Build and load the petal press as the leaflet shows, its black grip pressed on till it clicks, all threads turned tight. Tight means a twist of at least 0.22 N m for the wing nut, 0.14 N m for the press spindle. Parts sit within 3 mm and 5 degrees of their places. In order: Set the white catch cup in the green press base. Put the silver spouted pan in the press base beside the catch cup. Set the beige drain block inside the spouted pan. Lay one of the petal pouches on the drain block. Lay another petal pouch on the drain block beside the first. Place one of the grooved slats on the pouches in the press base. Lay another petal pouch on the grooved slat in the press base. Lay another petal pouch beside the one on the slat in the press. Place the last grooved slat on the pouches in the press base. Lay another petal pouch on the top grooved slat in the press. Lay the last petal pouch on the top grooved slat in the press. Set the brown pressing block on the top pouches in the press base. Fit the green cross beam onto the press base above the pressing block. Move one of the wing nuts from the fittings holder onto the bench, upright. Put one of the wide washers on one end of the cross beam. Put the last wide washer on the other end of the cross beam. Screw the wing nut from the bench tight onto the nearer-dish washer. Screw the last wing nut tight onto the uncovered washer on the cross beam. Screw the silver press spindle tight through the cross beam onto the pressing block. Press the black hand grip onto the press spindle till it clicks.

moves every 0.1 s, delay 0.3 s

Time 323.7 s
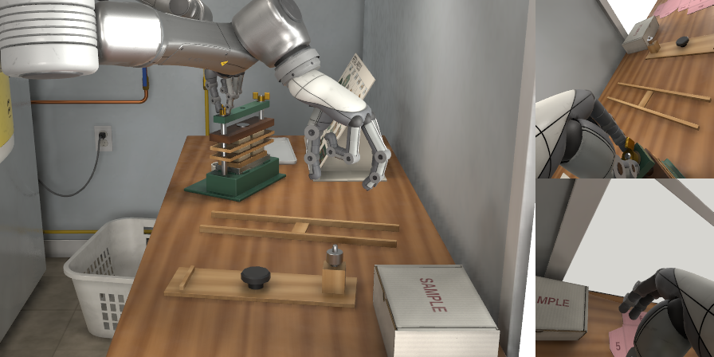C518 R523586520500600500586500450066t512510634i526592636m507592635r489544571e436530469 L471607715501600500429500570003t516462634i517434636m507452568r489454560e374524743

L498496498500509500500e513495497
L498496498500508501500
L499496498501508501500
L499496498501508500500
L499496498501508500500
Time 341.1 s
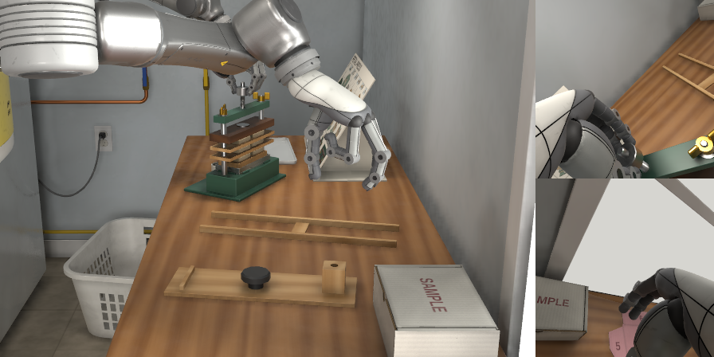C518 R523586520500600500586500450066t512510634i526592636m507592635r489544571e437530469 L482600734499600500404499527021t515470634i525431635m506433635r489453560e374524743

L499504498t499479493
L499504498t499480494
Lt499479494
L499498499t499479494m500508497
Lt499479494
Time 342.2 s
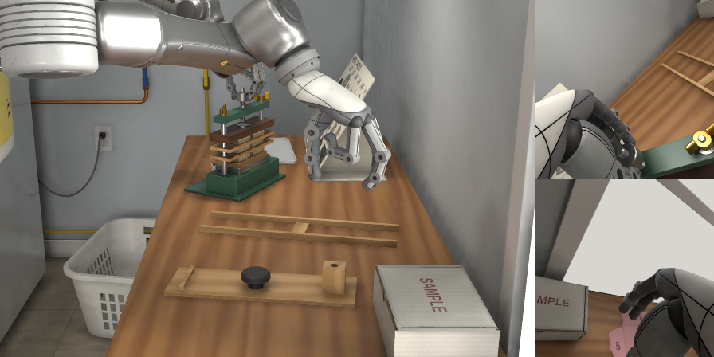C518 R523586520500600500586500450066t512510634i526592636m507592635r489544571e437530469 L482603734499600500404500527021t515470634i525431635m506433635r489453560e375524743

L497499498501531500500t500475491i498513496
L497499497500540500500t499476492
L497499497500548500500t499476492
L497498497500556500500t499476492
L497498498500559500500t499476492
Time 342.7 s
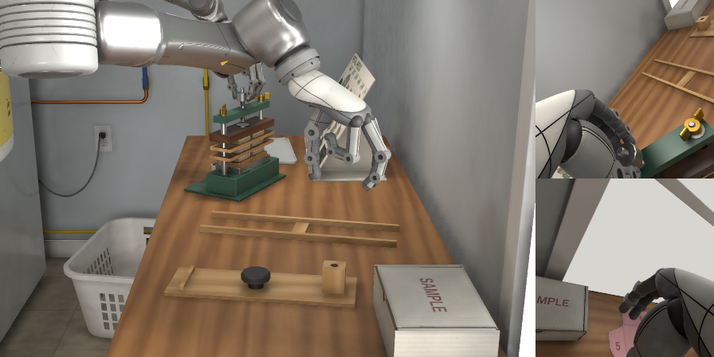C518 R523586520500600500586500450066t512510634i526592636m507592635r489544571e437530469 L482603734500600501415499553021t515469634i525430635m507432635r489453560e378524743

L497499498500560501500t499476492
L497499499500560501500t499476492
L497499500501560501500t499476492m500511495e558516477
L497499500501560501500t499476492
L497498500502554501500t499476492e542506477
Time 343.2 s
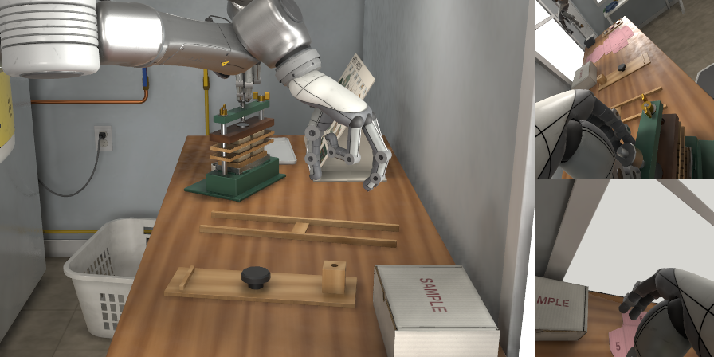C518 R523586520500600500586500450066t512510634i526592636m507592635r489544571e436529468 L482603733501600500507500600021t515469634i525431635m507432635r489453560e407530737

L497498501501533501500t499476492
L497498501501513501500t499476492
Lt499476492
Lt499475492
L498498500500500500500t499475492
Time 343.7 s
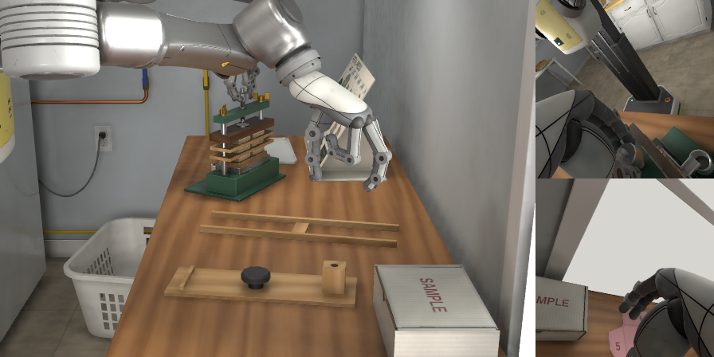C518 R523587520500600500586500450066t512510634i526592636m507592635r489544571e436529468 L482603733500600499572500570021t515469634i525431635m507432635r489453560e422532729

Lt499475492
Lt499475492
Lt499475492
L498499500t499480494i499511497m500509497
L497499500501497500500t499492498i500504499m500503499
L497499501501493500500t500501500i499500500m500499500
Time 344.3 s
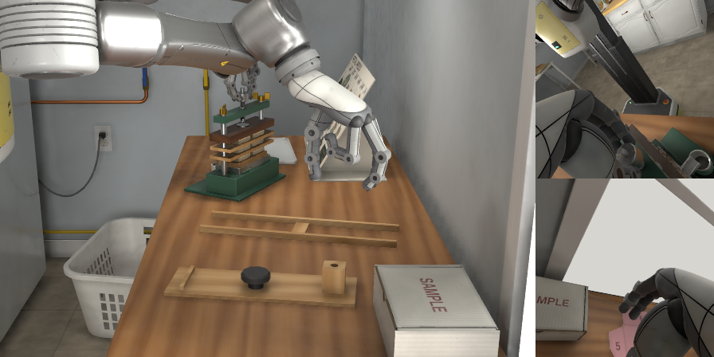C518 R523586520500600500586500450066t512510634i526592636m507592635r489544571e436529468 L482603733500600499572501569021t515469634i525431635m507432635r489453560e422533729

L497499502501474500500i499499500
L497499501501453499500i500499500m500499500
L497499500501441499500t500500499i500499500e461490520
L498498500500438499500t500502500i500497500m500499500
L499498499499437499500t499506500i500494500m500494499r500501503
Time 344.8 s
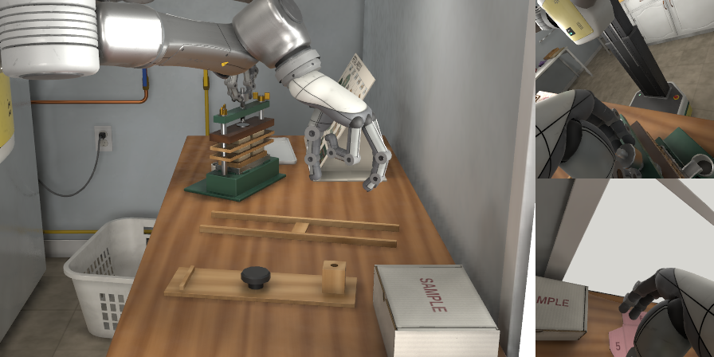C518 R523587520500600500587500450066t512510634i526592636m507592635r489544571e436529469 L482603734500600501546500589026t515472634i525429636m507430636r489453560e416532732

L499498498499437499500i500494500m500492499r500502506e444486516
L499497498499440498500t499503500m500493499r500503507
L499497498500443498500i500498500m500498500r500502506
L499498498500449498500r500501505
L500498497499456498500
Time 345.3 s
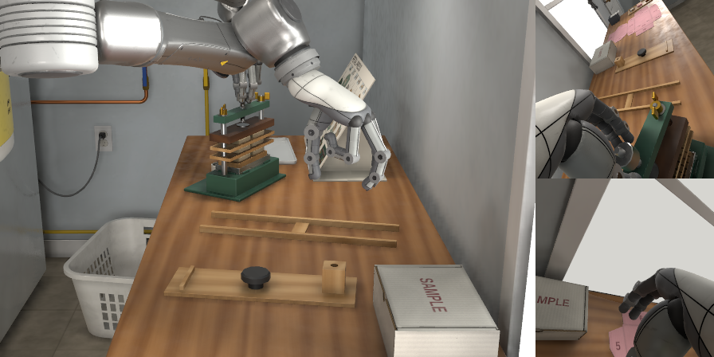C518 R523586520500600500586500450066t512510634i526592636m507592635r489544571e436529469 L482603734498600501453498588038t514477634i525423636m507422635r489455565e395526740

L500497497499461497500m500501500
L500497497500462498500
L500497496500462498500
L500497495499462497500
L500498496499459497500
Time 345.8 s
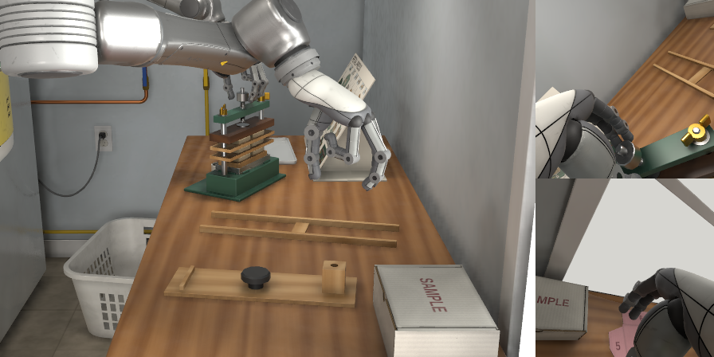C518 R523586520500600500586500450066t512510634i526592636m507592635r489544571e437529469 L482603734498600501402498521039t514477634i525422636m507422635r489457571e374525743

L500499497500452499500
L501499498500444499500
L501498498500440499500e544499494
L501498498501439499500
L500498498501439500500
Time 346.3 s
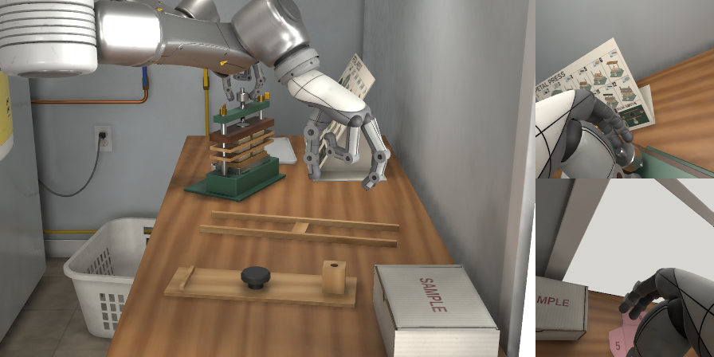C518 R523586520500600500586500450066t512510634i526592636m507592635r489544571e437529469 L482603733499600499417499444039t514477634i525422636m507422635r489457571e378526743

L499499498501444501500e557498483
L498498498501465502500
hold
L497499499500498501500
hold
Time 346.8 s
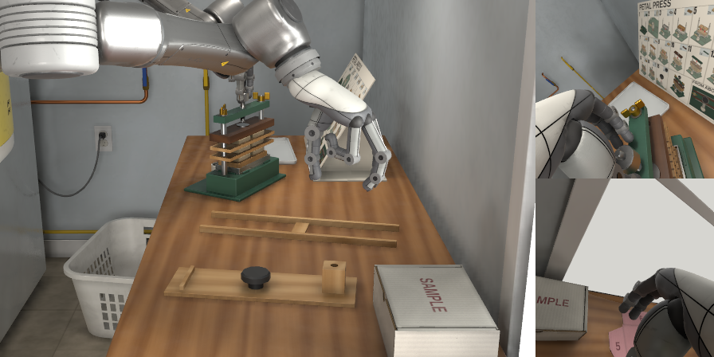C518 R523587520500600500586500450066t512510634i526592636m507592635r489544571e437530469 L483603734501600500496500400039t514477634i525422636m507422635r489457571e400525738

Lt500498500i500502500m500502500
Lt501495500i500505500m500505500
Li500505500
Lt501496500i500505500m500505500
Lt501497500i500505500m500505500
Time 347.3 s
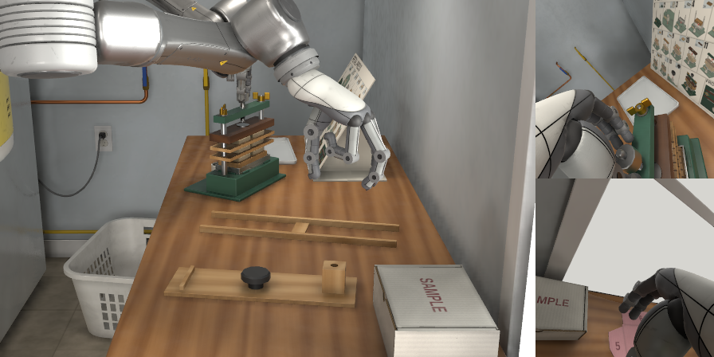C518 R523586520500600500586500450066t512510634i526592636m507592635r489544571e436530469 L482603734500600500498500400034t514475634i525424636m507424635r489457571e401525737

Lt501497500i500505500m500505500
Lt500501500i500506500m499500500
Lt500496499i500503499m500502499
Lt501485496i499506497m500507497r500500498
Lt502481495i499508497m500509497r500500497
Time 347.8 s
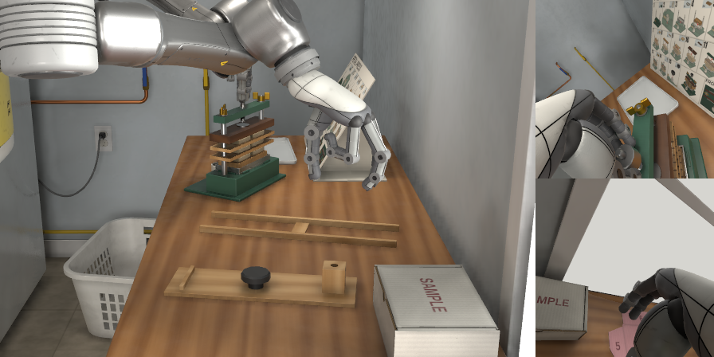C518 R523586520500600500586500450066t512510634i526592636m507592635r489544571e436530469 L482603734500600500498500400025t515472634i526432636m506429635r489457571e401525737

L499499499500505500500t501482495r500500497
L499499499500526500500t501483495r500500497
L499499499499548500500t501483495r500500497
L498499499499560499500t501482495i498509498m500509497r500500497
L497499499499562499500t502480494i498510497m500510496r500499497
L498499499500561499500t502477493i498511497m500511496r500499497
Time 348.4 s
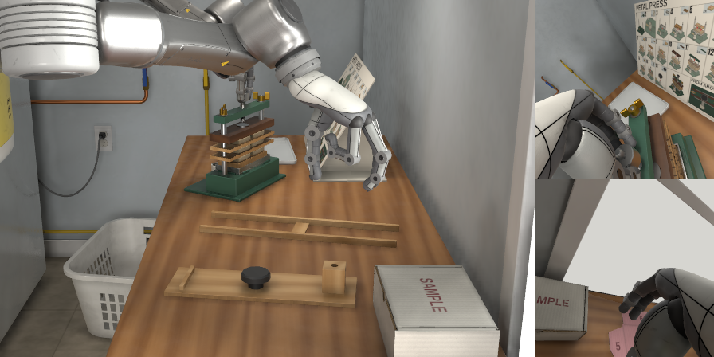C518 R523587520500600500587500450066t512510634i526592636m507592635r489544571e436530469 L482603733499600500475500403022t515469634i526432635m506430635r489456567e398525739

L498499499500558499500t502476492i498512496m500512495r500499497
L498499499499551499500t502476492
L498499499499543499500t502477492r500499498
L498499500499538499500t502477492
L498499500500537500500t502477492r500498499
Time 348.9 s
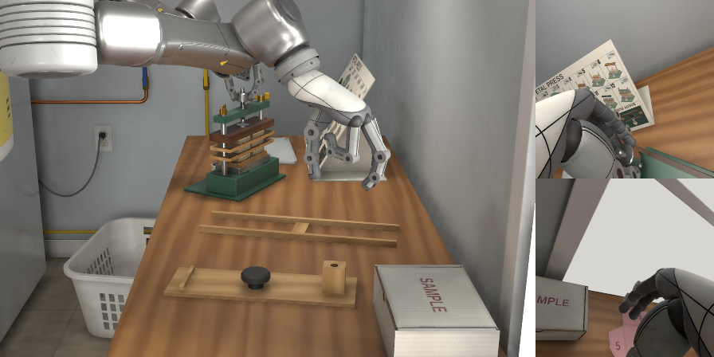C518 R523586520500600500586500450066t512510634i526592636m507592635r489544571e437530469 L482603733499600501402499481021t515469634i526432635m507430635r489455562e373526743

L498499500500537500500t502477492i498512496
L498499500500537500500t502477492
L498499500500541501500t502477493
L499499500500548501500t502477492
L499499500500555501500t502477492e554506491
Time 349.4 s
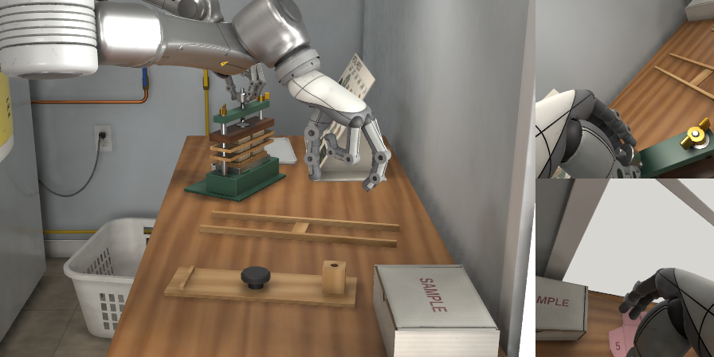C518 R523586520500600500586500450066t512510634i526592636m507592635r489544571e437530469 L482603733500600500411500545021t515468634i526432635m507430635r489453560e377525743

L499499500500559501500t502477492
L499499500500561501500t502477492
L499499500500562501500t502477492e564517480
L499499500500562501500t502477492
L499499499501562501500t502477492e555511474
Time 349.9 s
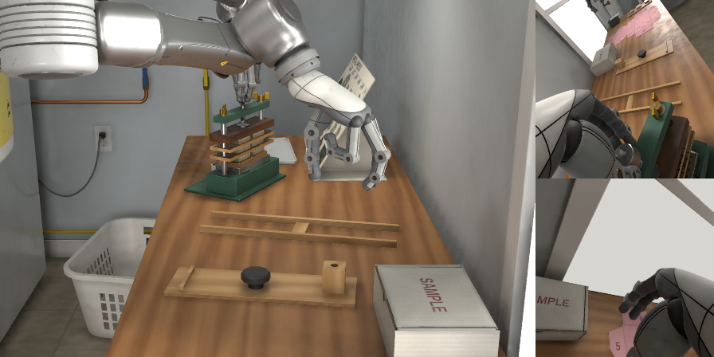C518 R523586520500600500586500450066t512510634i526592636m507592635r489544571e436530469 L482603734501600500474500597021t516468634i526432635m507430635r489453560e395527740

L499499499502555502500t502477493
L499499499502533502500t502477492
L499499499501513501500t502477492
Lt502477492
Lt502477492
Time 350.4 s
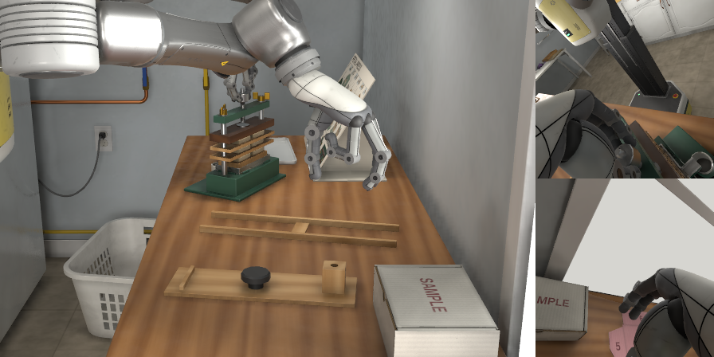C518 R523586520500600500586500450066t512510634i526592636m507592635r489544571e436529469 L482603734501600499568500573021t515469634i526432635m507430635r489453560e419533731

L499499499501499501500t501485495i498508497m499508497
L499498499501497501500t500496499i500502499m500502499
L498498499501489500500t500501500i500499500m500499500e500498500
L498499499501469499500
L498499499500450500500i500499500e472493514
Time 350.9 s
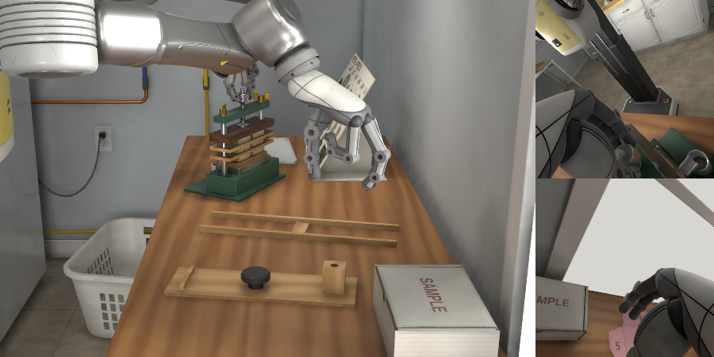C518 R523586520500600500586500450066t512510634i526592636m507592635r489544571e436529469 L482603734500600500570500571022t515469634i526431635m507430635r489453560e422534729

L497498499499441500500t500501500i500499500m500499500
L497498499500439499500t500503500i500497500m500496500
L498498499500438499500t499507500i499492500m500493500r500502504e445485518
L498498498500438499500t499505500m500495500r500503507
L499498498499442499500r500503507
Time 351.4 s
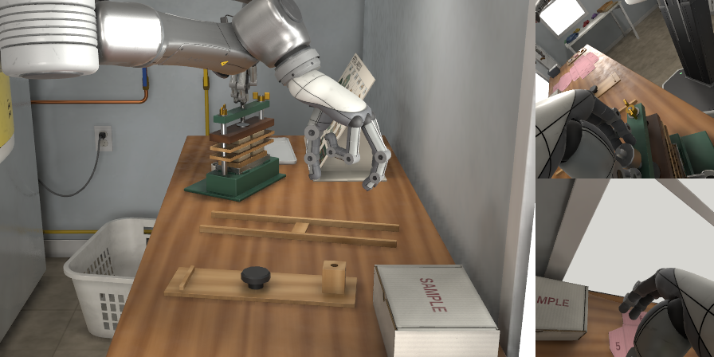C518 R523586520500600500586500450066t512510634i526592636m507592635r489544571e436530468 L482603734499600501509499600027t515472634i527429635m507428635r489453560e411530735

L498499499500446498500i500499500r500501506
L499498499500452498500r500500504
L499498498500458498500
L500498497500462498500
L500498497500463498500r500500501
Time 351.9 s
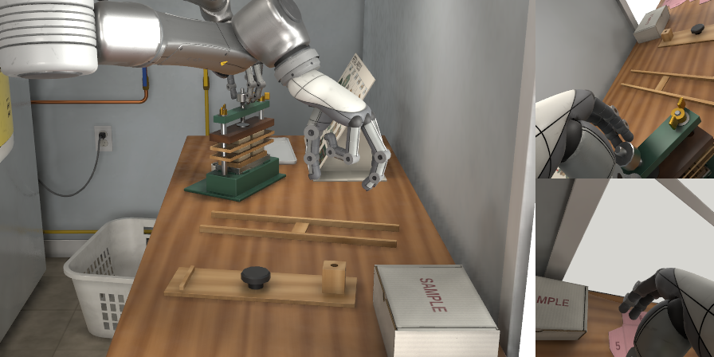C518 R523586520500600500586500450066t512510634i526592636m507592635r489544571e436530469 L482604734498600501416498554039t514477634i526422635m507422635r489456570e380524743

L499498497500462499500
L499499497501462499500
L500499498501458499500
L500499499501450499500
L501499499501442499500e536498496
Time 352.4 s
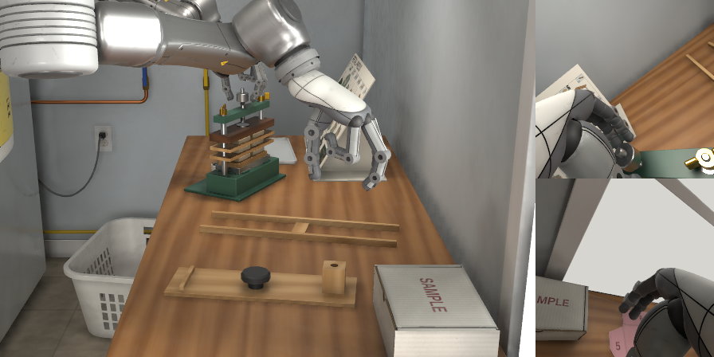C518 R523586520500600500586500450066t512510634i526592636m507592635r489544571e437530469 L482603733499600500401499490039t514477634i526422635m507422635r489456571e373525743

L501499499501439499500
L501497499501439500500
L499499500501438501500
L499498499501449501500
L499499499501472501500
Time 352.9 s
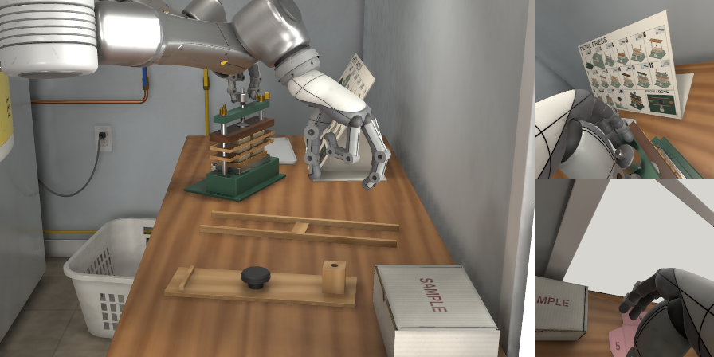C518 R523586520500600500586500450066t512510634i526592636m507592635r489544571e437530469 L482603733501600499444500417039t514477634i526422635m507422635r489456571e384525742

L498499499
hold
L497498499500500501500
L499499499
hold
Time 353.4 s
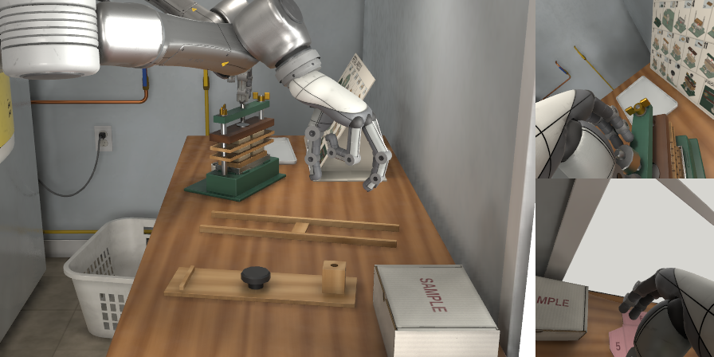C518 R523586520500600500586500450066t512510634i526592636m507592635r489544571e436530469 L483603734501600500498500400039t514477634i526422635m507422635r489456571e401525738

Lt500498500i500503500m500503500
Lt501496500i500505500m500505500
Li500505500m500505500
Lt501497500i500505500m500505500
Lt500497500i500505500m500505500
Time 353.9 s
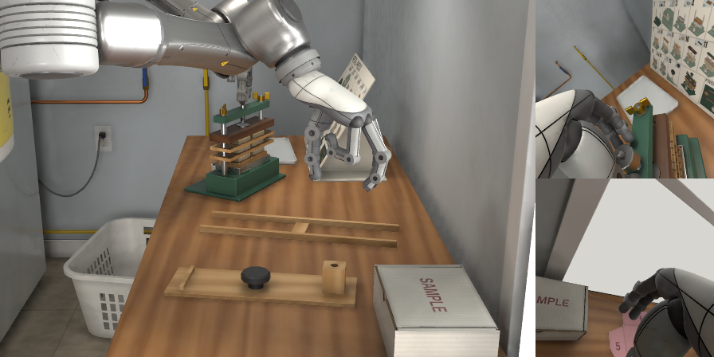C518 R523586520500600500586500450066t512510634i526592636m507592635r489544571e436530469 L483603733500600500498500400036t514476634i526424635m507424635r489456571e401525738

L499499499t500497500i500505500m500505500
Lt500497501i500505500m499500500
Lt500501501i500501500m500501500
Lt500492498i499504499m500505498r500500499
Lt501484495i498508497m500510496r500500497
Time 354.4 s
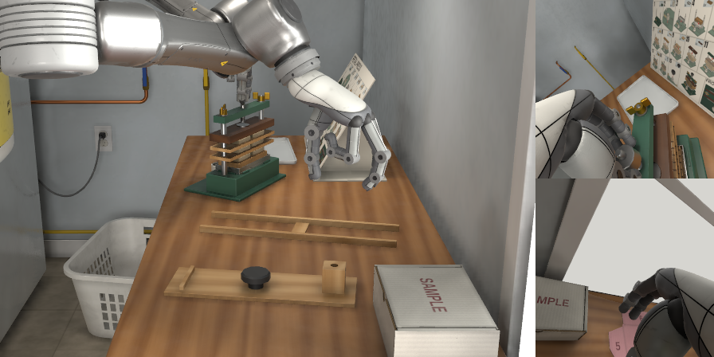C518 R523586520500600500586500450066t512510634i526592636m507592635r489544571e436530469 L482603734500600500498500400025t515472635i526431636m507429636r489456571e401525738

L499499499500511500500t501483495i498509497
L499499499500534500500t501483495i499510497m499511496r500500497
L499499498500553500500t501483495r500500497
L498499498500560499500t501482495i499510497r500500497
L497499498499561499500t501479494i498511497m500512496r500500497
L497499498499561500500t502477492i498512496m500513495r500499497
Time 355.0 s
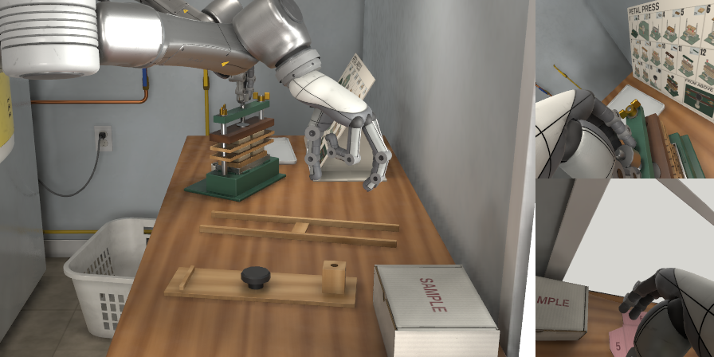C518 R523586520500600500587500450066t512510634i526592636m507592635r489544571e436530469 L483603733499600500459500409021t515470634i526433635m506431635r489456567e391526741

L498499499499557499500t502476492m500514495r500499497
L498499499499548499500t501476492r500499497
L498499500499540499500t501476492i497512496
L498499500499537500500t501476492r500499498
L498499500500537500500t501476492
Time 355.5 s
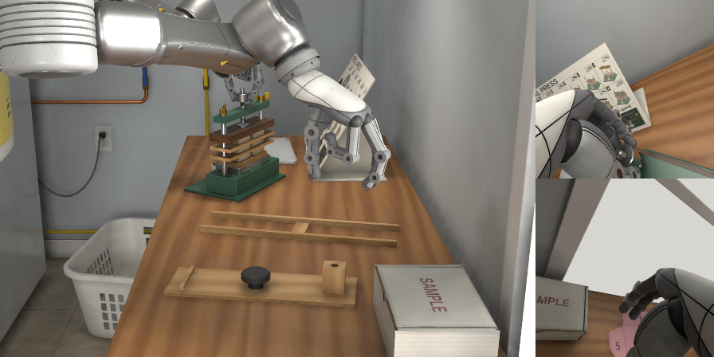C518 R523586520500600500586500450066t512510634i526592636m507592635r489544571e437530469 L482603733499600500401499486021t515469634i527433635m506431635r489455562e373526743

L498499501500537500500t501476492r500499499
L498499501500537500500t501476492e526495496
L498499501500543501500t501476492m500514494e535498495
L499499501500550501500t501477492
L499499500499556501500t501477492
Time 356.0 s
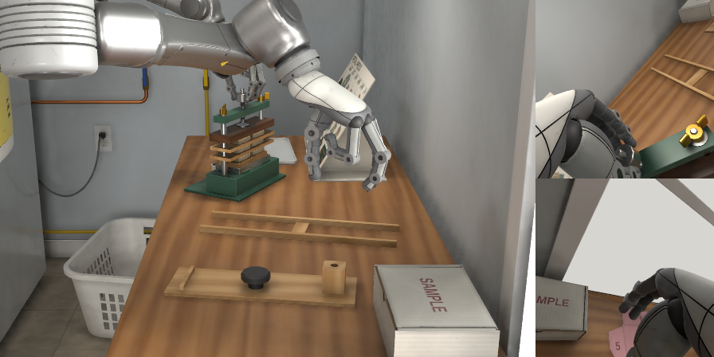C518 R523586520500600500586500450066t512510634i526592636m507592635r489544571e437530469 L482603733500600501413500549021t515469634i526433635m506431636r489454560e378525743

L499499500499560501500t501477492
L499499501500562501500t501477492
L499499500500562501500t501477492
L499499500501562502500t501477493e560515475
L500499500501562502500t501477493
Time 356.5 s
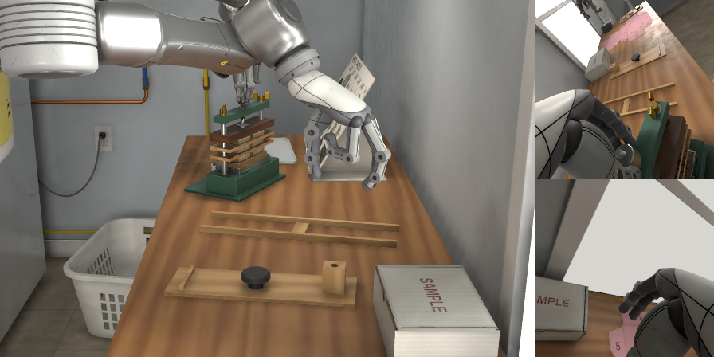C518 R523586520500600500586500450066t512510634i526592636m507592635r489544571e437530469 L482603734501600500491500600021t515469634i526433635m507431636r489454560e402529738

L500499500501549502500t501477493e539505476
L499499500501526501500t501477492
Lt501477492
Lt501477492
Lt500480494i498511497m499513495
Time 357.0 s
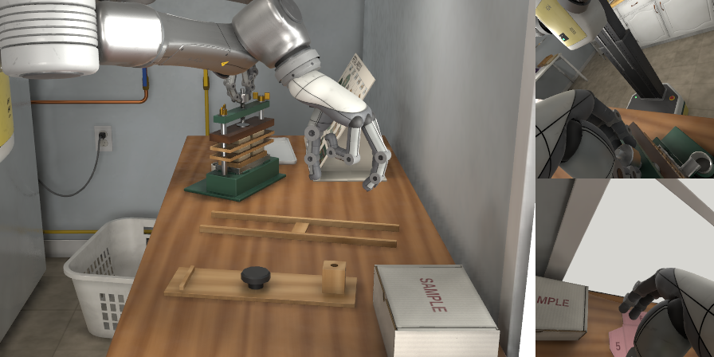C518 R523587520500600500587500450066t512510634i526592636m507592635r489544571e436530469 L482604734501600499571500571021t515469634i526433635m507431636r489454560e421533729

L499499499501499501500t500490498i499506499m500507498
L500499499501497500500t500500499i500501500m501500500
L499499499501484500500t500501500i500499500m500499500
L499499499500462500500
L498499499500445499500i499499499m500500499e468492518
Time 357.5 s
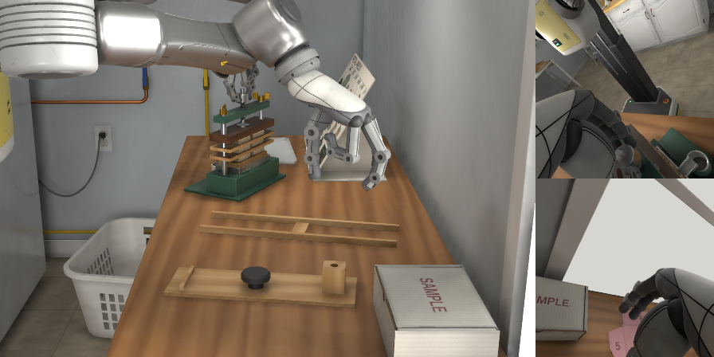C518 R523586520500600500586500450066t512510634i526592636m507592635r489544571e436530469 L482603734500600500570500571023t515470634i526432636m507430636r489454560e422533729

L498498499500439499500t500501500m500499500
L498497499500438499500t499504500i499496500m500495500r500500501
L498497499499438499500t499507500i499490500m500492500r500502505
L498498498499440499500t499505500m500494499r500503507e446486513
L498499498500444499500t500502500i500496500m500498500r500503507
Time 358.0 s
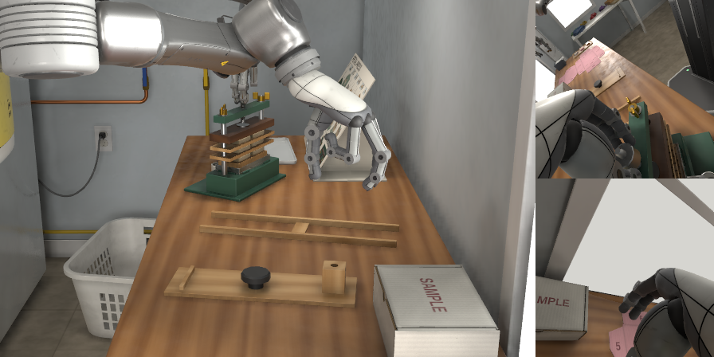C518 R523586520500600500586500450066t512510634i526592636m507592635r489544571e436530469 L482604734499600502491498600029t515473634i526429635m507427636r489454560e404528738

L499498498500448498500r500501506
L499498498500454498500m500501500
L499498498500460498500i500501500
L499499497500463498500r500500501
L500498497500463498500
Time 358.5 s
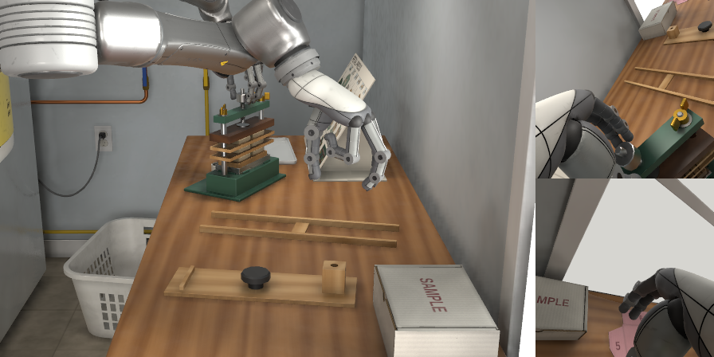C518 R523586520500600500586500450066t512510634i526592636m507592635r489544571e436530469 L482604734498600501414498550039t514477634i525421636m507422636r489457570e379524743

L500498497500462498500
L500498497501461499500
L499499498501456499500
L500499498501447499500
L501499499500441499500
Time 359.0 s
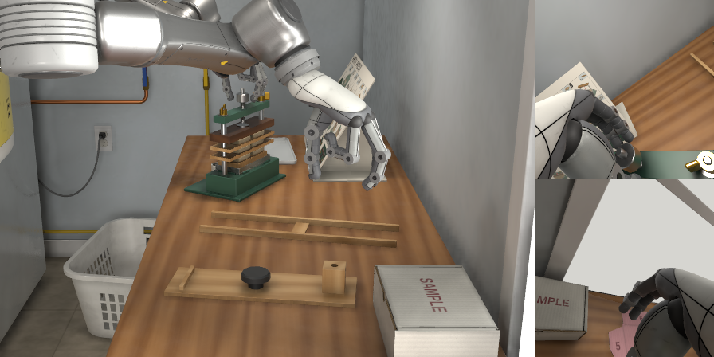C518 R523586520500600500586500450066t512510634i526592636m507592635r489544571e437530469 L482604733499600500401499486039t514477634i525422636m507422635r489457571e373525743

L501499499501439500500e550498492
L500499499501438500500
L500498500501439501500
L498499499501453501500e547497485
L498499498501476502500
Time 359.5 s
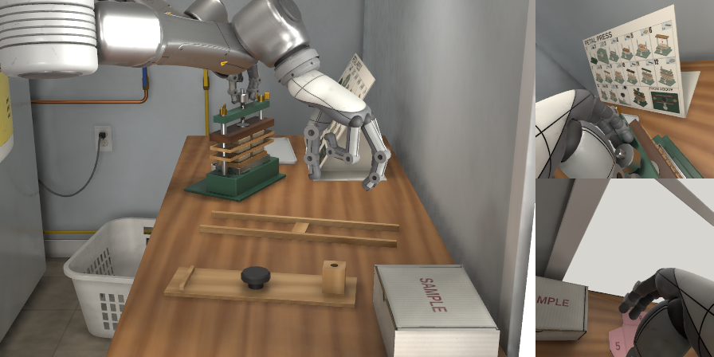C518 R523586520500600500586500450066t512510634i526592636m507592635r489544571e437530469 L483604733501600499459500409039t514477634i525422636m507422635r489457571e390525741

hold
hold
hold
hold
hold
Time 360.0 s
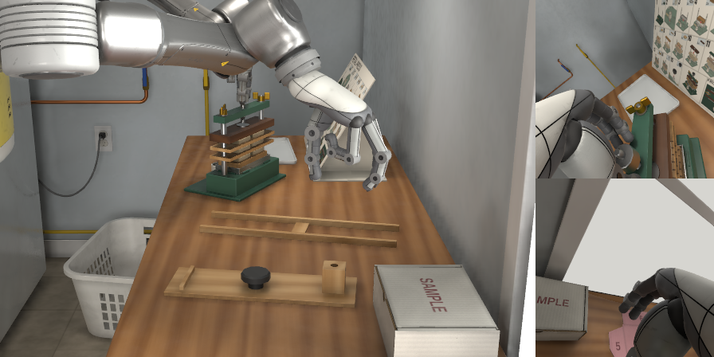C518 R523586520500600500586500450066t512510634i526592636m507592635r489544571e436529469 L482603733500600500500500400039t514477634i525422636m507422635r489457571e402524737

L499499500
L499499500
hold
hold
Li500501500
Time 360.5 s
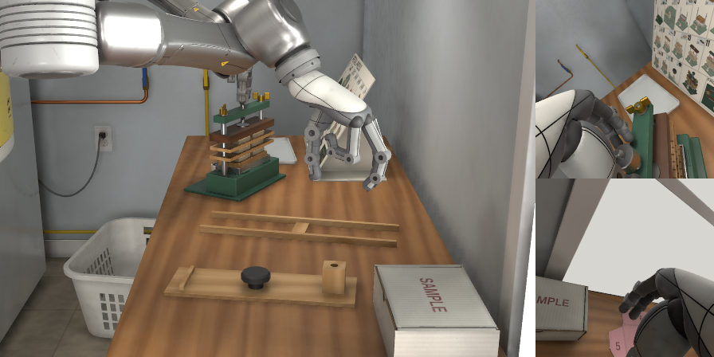C518 R523586520500600500586500450066t512510634i526592636m507592635r489544571e436529469 L483604734500600500500500400039t514477634i525422636m507422635r489457571e402525737

Lt501496500i500505500m500504500
Lt501495500i500506500m500505500
Li500506500m500505500
Lt501496500i500506500m500505500
Li500506500m500505500
Lt501496500i500506500m500505500
Lt500496499i500503499m500503499
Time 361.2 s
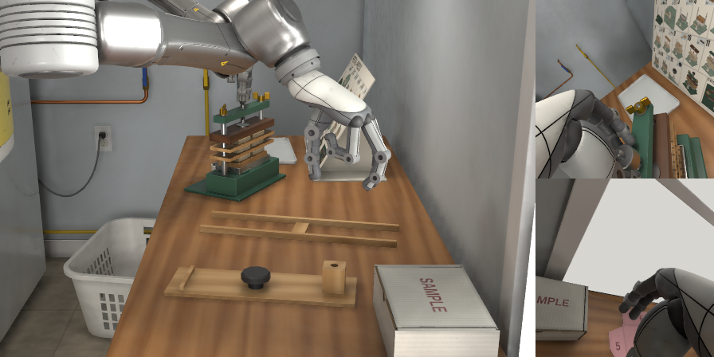C518 R523586520500600500586500450066t512510634i526592636m507592635r489544571e436529469 L483604734500600500500500400027t515472634i525430636m507428635r489457571e402525737

Lt501486496i499507497m499507497r500499498
Lt502477493i498511496m499511495r500500497
Lt502475492i498512496m499512495r500500497
L499499499500514499500t502475492i498513496m500513495r500500497
L499499499500535499500t502475492r500500497
L498498499500550500500t502475492r500500497
L498499499500555500500t502475492r500499497
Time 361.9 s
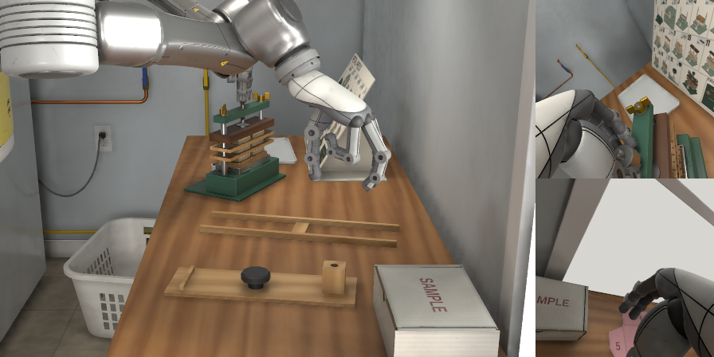C518 R523586520500600500586500450066t512510634i526592636m507592635r489544571e436529469 L483604733500600500498500400021t515469634i526433635m506430635r489457568e400525738

L498499499500556500500t502475492r500499497
L497499499499556499500t502475492r500499497
L498499499499553499500t502475492
L498499500499548499500t502475492r500499498
L498499500499544500500t502475492
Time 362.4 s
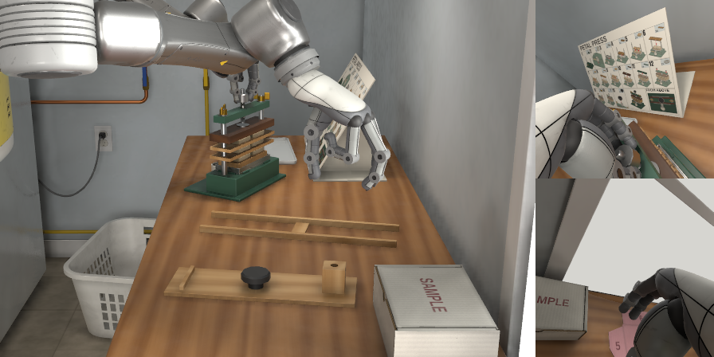C518 R523586520500600500586500450066t512510634i526592636m507592635r489544571e436530469 L483604733499600501422500438021t515470634i526434635m507431635r489456563e379526743

L498499501500541500500t502475492r500498499
L498499501500539499500t502475492
L498499502500538500500t502475492
L498499502499538500500t502475492
L499499501499540501500t502476492e532497495
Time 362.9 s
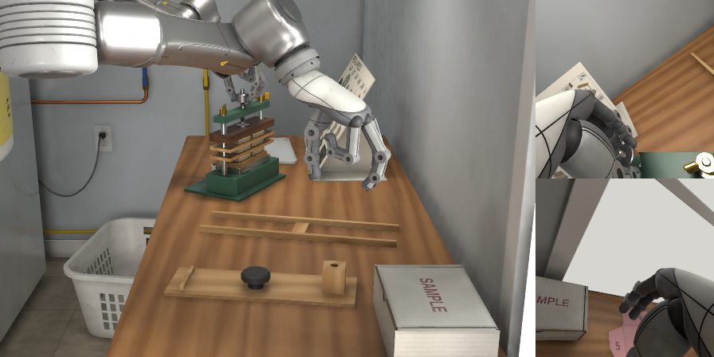C518 R523586520500600500586500450066t512510634i526592636m507592635r489544571e437530469 L482604733499600501401499513021t515469634i526434635m507431635r489454560e374525743

L499499501499543500500t502476491
L499499501500549500500t502476492
L499499501500554501500t502476492
L500499501500556501500t502477492i497514495m499514494
L500499500499556501500t502477492e562513481
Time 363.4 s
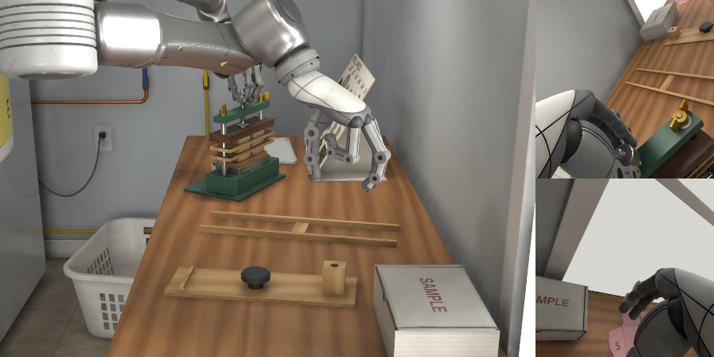C518 R523586520500600500586500450066t512510634i526592636m507592635r489544571e437530469 L482604733500600501434500575021t515468634i526433636m507430636r489453560e388525741

L500499500500556501500t502477492
L500499500501556501500t502477492
L500499500501557501500t502477492e548512476
L500499500500548501500t501477492
L500498499501528501500t501477492
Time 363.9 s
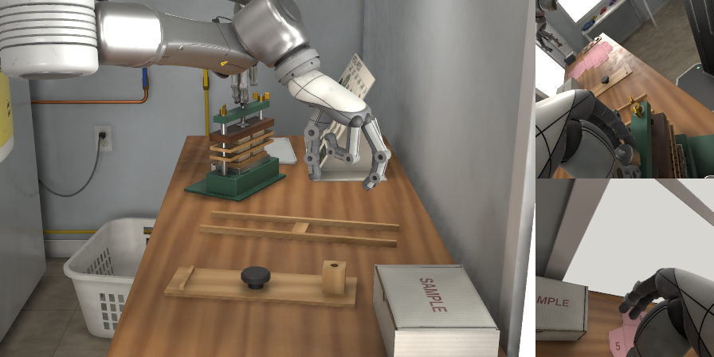C518 R523586520500600500586500450066t512510634i526592636m507592635r489544571e436530469 L482604734501600500525500597021t515468634i526433636m506430636r489453560e414531734

Lt501477492
Lt501477492
L499499499500500501500t501477492
Lt501477492
L500498499t501477492
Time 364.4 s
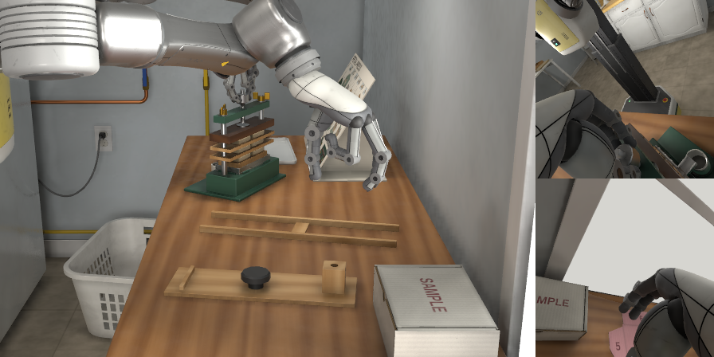C518 R523586520500600500586500450066t512510634i526592636m507592635r489544571e436530469 L482604734501600500571500570021t515468634i526433635m506430635r489453560e422533729

Lt501477492
Lt501477492
L499499499t501477492
Lt501477492
Lt501477492
Lt501477492
Lt501477492
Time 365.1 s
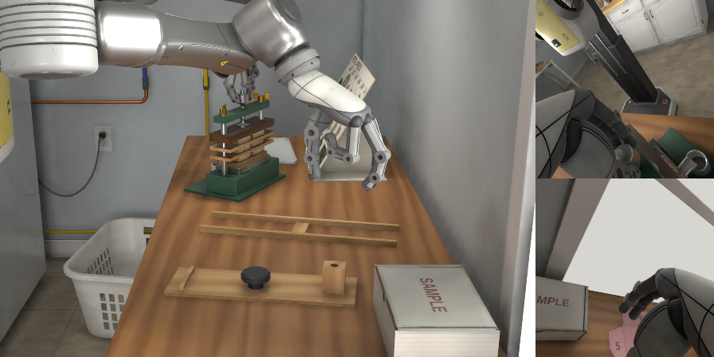C518 R523586520500600500586500450066t512510634i526592636m507592635r489544571e436530469 L482604734500600500571500570021t515469634i526433635m506430635r489453560e422533729

Lt501477492
Lt501477492
Lt501477492
Lt500481494i498511497m500511496
L499499499500498500500t500493498i499504499m500504499
L499498499500494500500t500501500i500499500m500499500
L499499499500475499500
L499499499501454499500
L498498499500442499500t500501500i499500500m500499500e462489519
L498498499500439499500t500502500i499499500m500498500
L498498498499438499500t499506500i499493499m500494499r500501503
